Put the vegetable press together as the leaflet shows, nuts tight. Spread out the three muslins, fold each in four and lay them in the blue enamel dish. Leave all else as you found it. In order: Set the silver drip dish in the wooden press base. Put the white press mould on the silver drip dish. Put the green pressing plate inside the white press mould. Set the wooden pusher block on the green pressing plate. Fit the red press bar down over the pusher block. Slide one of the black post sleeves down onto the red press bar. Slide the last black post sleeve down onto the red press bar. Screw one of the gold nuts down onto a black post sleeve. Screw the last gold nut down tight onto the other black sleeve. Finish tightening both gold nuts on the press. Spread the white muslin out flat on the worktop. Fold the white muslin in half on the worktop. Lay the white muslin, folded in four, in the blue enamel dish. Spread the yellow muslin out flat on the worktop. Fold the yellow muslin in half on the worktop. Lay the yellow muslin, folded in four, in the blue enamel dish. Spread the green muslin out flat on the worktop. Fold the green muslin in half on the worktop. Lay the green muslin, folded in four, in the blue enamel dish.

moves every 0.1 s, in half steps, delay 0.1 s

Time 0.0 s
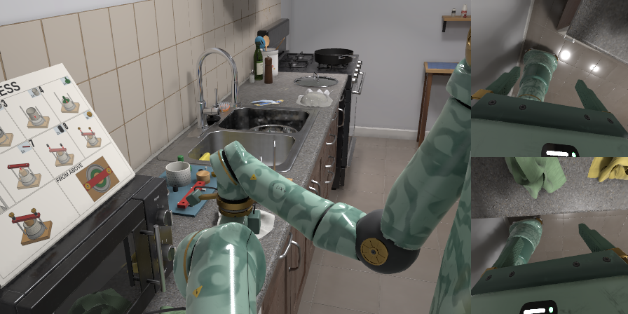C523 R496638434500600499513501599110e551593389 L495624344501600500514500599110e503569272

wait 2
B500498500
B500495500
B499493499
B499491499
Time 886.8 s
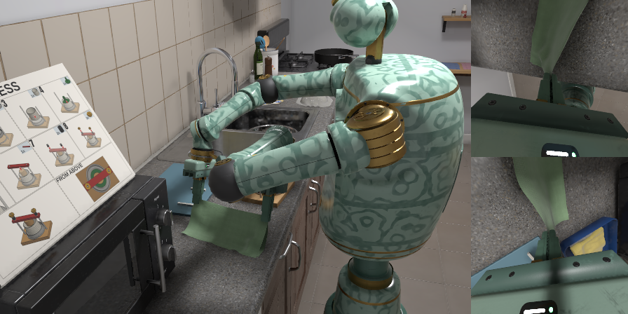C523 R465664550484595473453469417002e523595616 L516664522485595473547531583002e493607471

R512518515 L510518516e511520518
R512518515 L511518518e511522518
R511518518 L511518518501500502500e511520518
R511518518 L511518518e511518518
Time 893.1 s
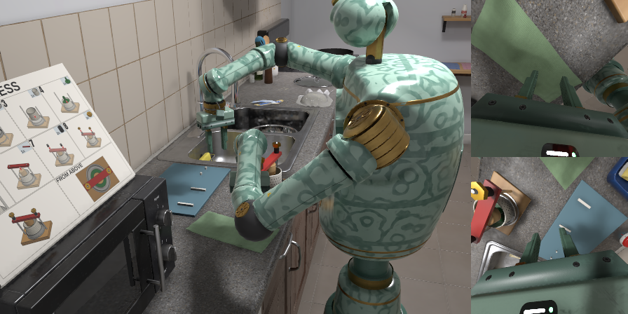C523 R480637589500600500411500454039e536569634 L503669538497600499600503503045e507631469

L479502499501532496500e509512504
L479504499501532496503e509510504
L479508499499532498500e510510506
L479514499500532500500
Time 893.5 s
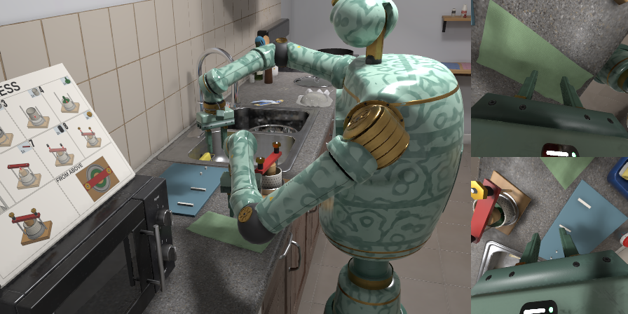C523 R480637589500600500411500454039e536569634 L498670538501600500597499476048e509634470

L481522499500532500500
L481528499500530500500
L485524498500524500500
L489518499501518502500
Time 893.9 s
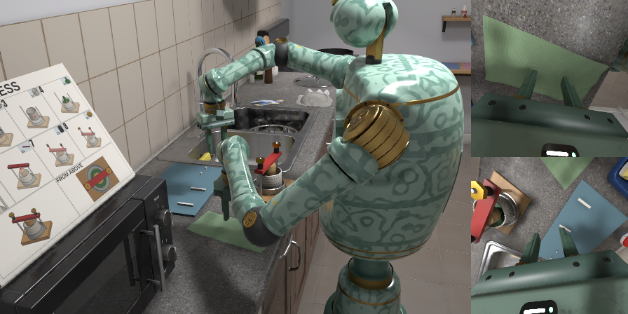C523 R480637589500600500411500454039e536569634 L494674538501600500590499457048e511636470

L494508500501510502500
hold
hold
hold
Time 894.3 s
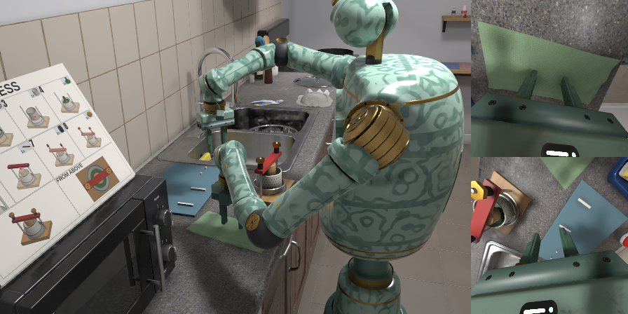C523 R480637589500600500411500454039e536569634 L492677538501600500586500449048e513638471

L502502499
L502506499
L502508499
L500510500
L500508500
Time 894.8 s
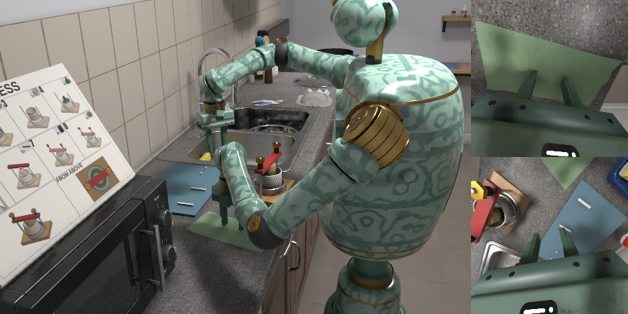C523 R480637589500600500411500454039e536569634 L492678538500600500586500449048e513638471

L499506498498500501500e507506504
hold
L502500499
hold
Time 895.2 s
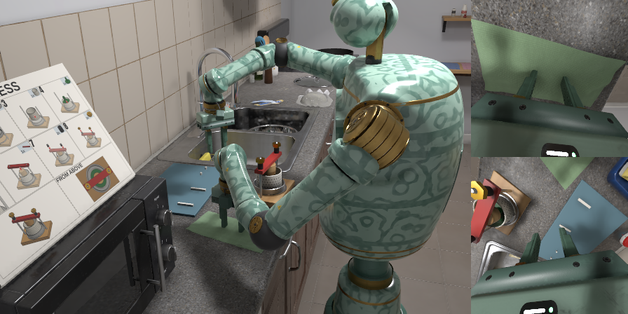C523 R480637589500600500411500454039e536569634 L492679538500600499586499449048e514639471

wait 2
L500502500
L500506500
L502508499
L502508499
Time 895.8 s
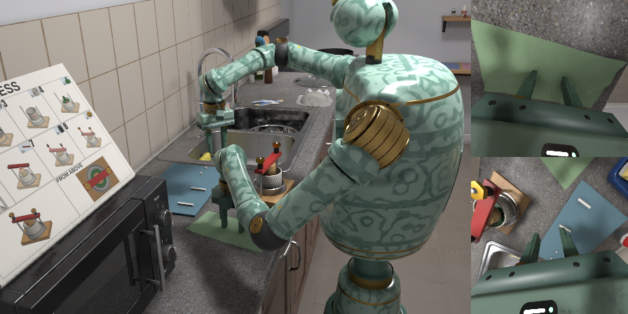C523 R480637589500600500411500454039e536569634 L492680538500600499586499449048e515639471

L500508500
L500508500
hold
hold
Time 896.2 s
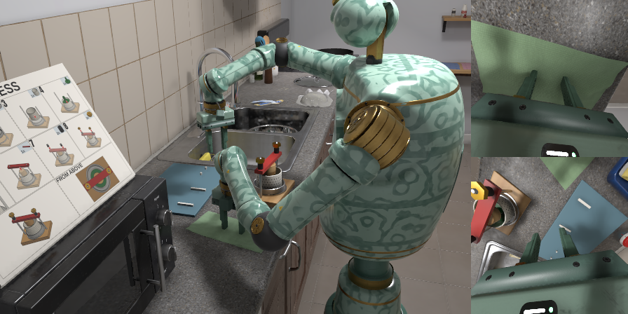C523 R480637589500600500411500454039e536569634 L492681538500600499586499449048e515640471

hold
hold
hold
L500506500500500500493
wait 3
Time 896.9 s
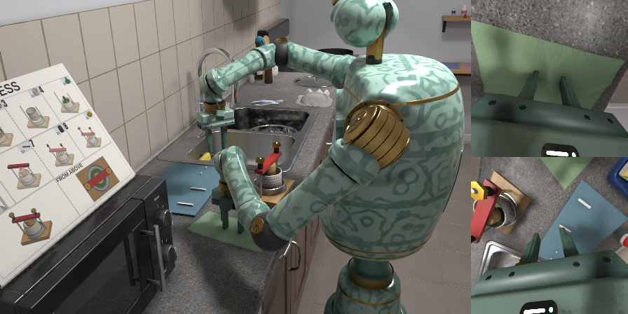C523 R480637589500600500411500454039e536569634 L492681538500600500586499449041e515640471

L501506498500500500497
hold
hold
hold
L499506498500500500494
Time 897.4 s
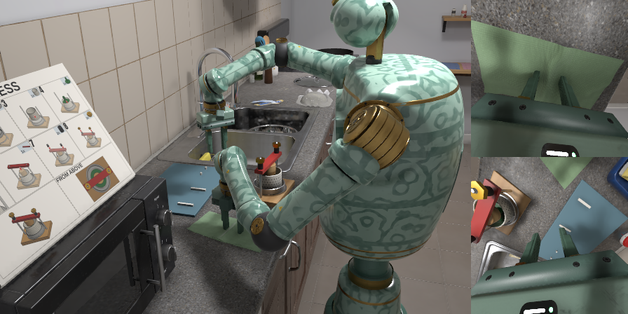C523 R480637589500600500411500454039e536569634 L492681538501600500586499449038e515640471

hold
hold
hold
L499508498498500501496
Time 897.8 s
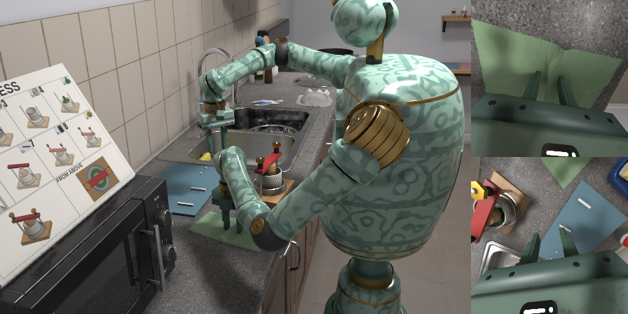C523 R480637589500600500411500454039e536569634 L492681538501600500586499449033e515640471

hold
L501506498
hold
L499506498500500500494
hold
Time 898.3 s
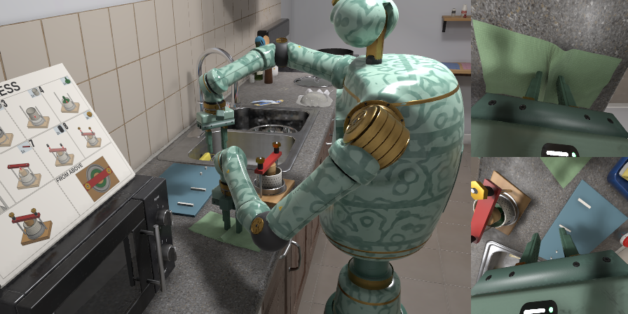C523 R480637589500600500411500454039e536569634 L492681538500600499586499449030e515640471

hold
hold
L501508498500500500496
hold
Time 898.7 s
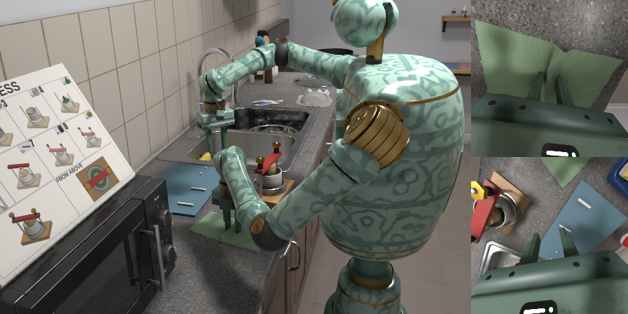C523 R480637589500600500411500454039e536569634 L492681538501600500586499449021e515640471

L499506498
hold
L500506500498498501495
hold
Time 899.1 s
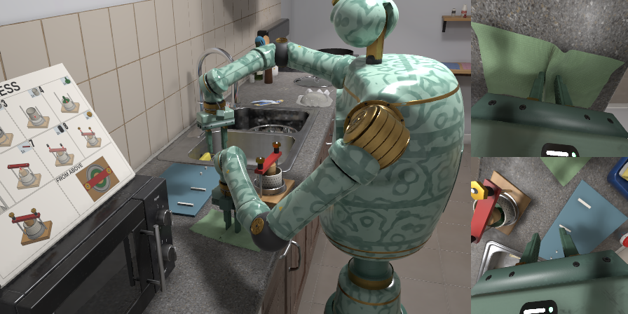C523 R480637589500600500411500454039e536569634 L492681538501600500586499449017e515640471

L501506498500500500500
hold
L499508498500500500495
hold
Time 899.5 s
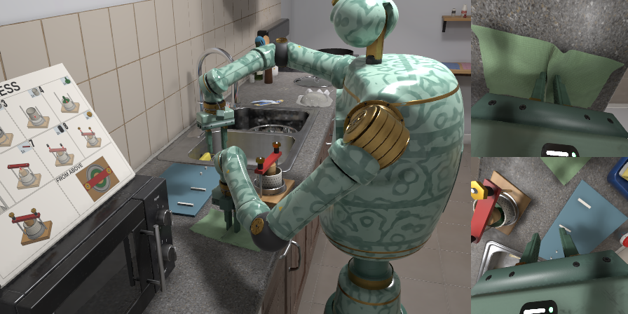C523 R480637589500600500411500454039e536569634 L492681538501600500586499449013e515640471

L499506498
hold
L500506500498500501496
hold
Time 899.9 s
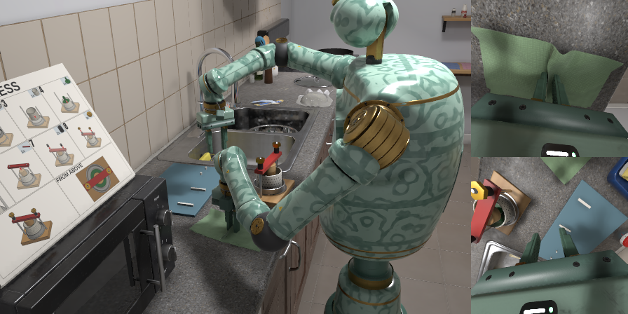C523 R480637589500600500411500454039e536569634 L492681538501600500586499449009e515640471

hold
hold
L499508498500500500497
hold
L501506498
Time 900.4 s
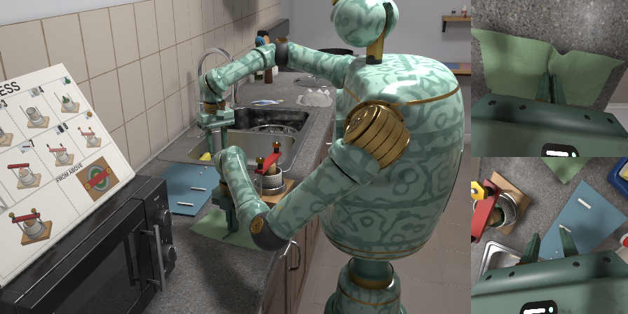C523 R480637589500600500411500454039e536569634 L492681538500600499586499449006e515640471

hold
hold
L501506498500500500490
hold
hold
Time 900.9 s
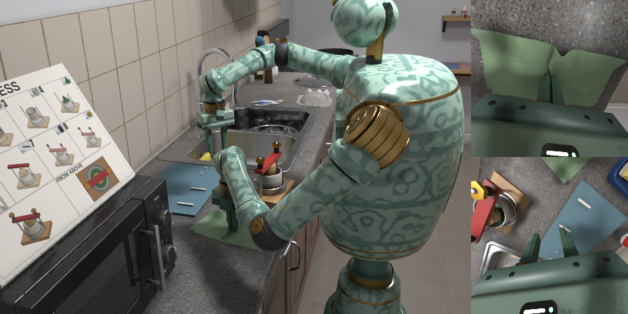C523 R480637589500600500411500454039e536569634 L492681538500600500586500449002e515640471

L501508498
hold
hold
L501506498
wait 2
L501506498500500500510
L501506498500500500506
L501506498498500501503
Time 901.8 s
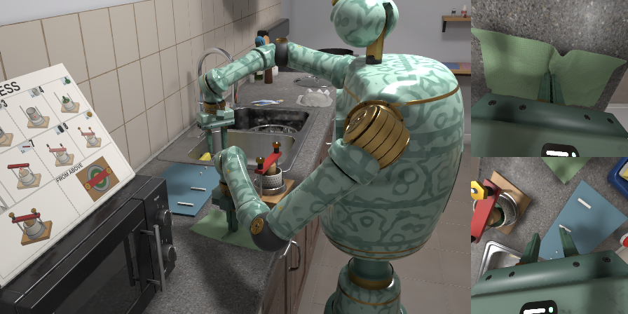C523 R480637589500600500411500454039e536569634 L492681538500600500586500449010e515640471

hold
L500504500500500500506
hold
L501504498500500500505
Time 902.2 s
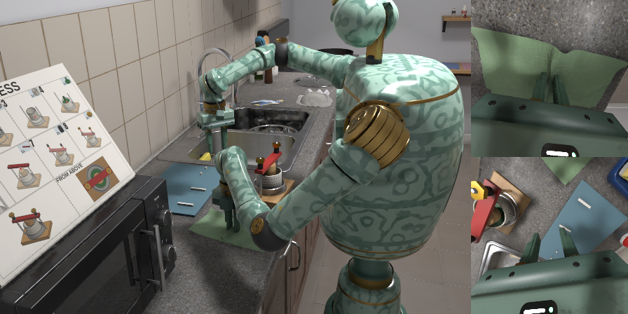C523 R480637589500600500411500454039e536569634 L492681538500600500586500449014e515640471

hold
L501504498500500500505
hold
L501504498498500501505
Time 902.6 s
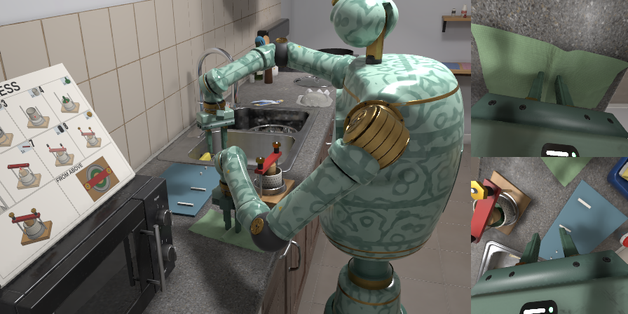C523 R480637589500600500411500454039e536569634 L492681538500600500586500449024e515640471

hold
hold
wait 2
L500502500500498500500
L500498500
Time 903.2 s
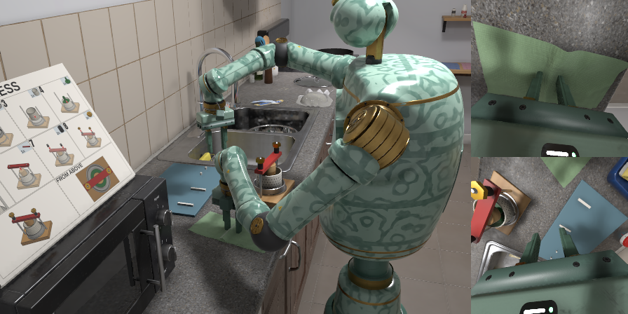C523 R480637589500600500411500454039e536569634 L492681538500600499586500449028e515640471

L502494499501500498523
L501492498
L499492498500500500528
L500496500
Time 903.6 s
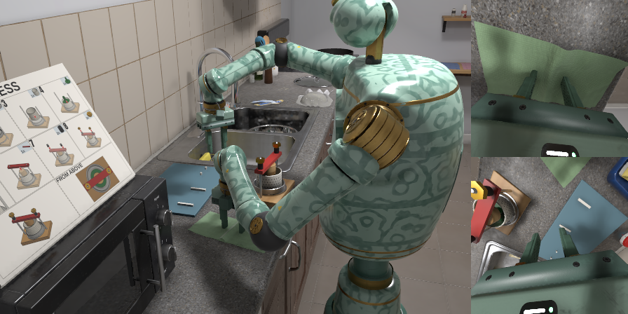C523 R480637589500600500411500454039e536569634 L492680538501600500586499449051e515639471

hold
L502502499
hold
hold
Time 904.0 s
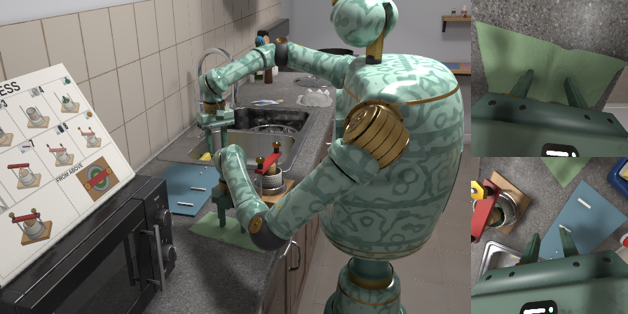C523 R480637589500600500411500454039e536569634 L492680538501600500586499449062e514639471

hold
L501498498
L503498497
L505496495
L507496494
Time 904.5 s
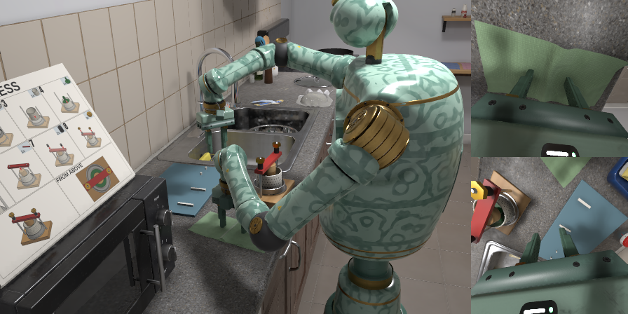C523 R480637589500600500411500454039e536569634 L493680537501600500586499449062e514639471

hold
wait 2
L502502501
L502504499
L502508499
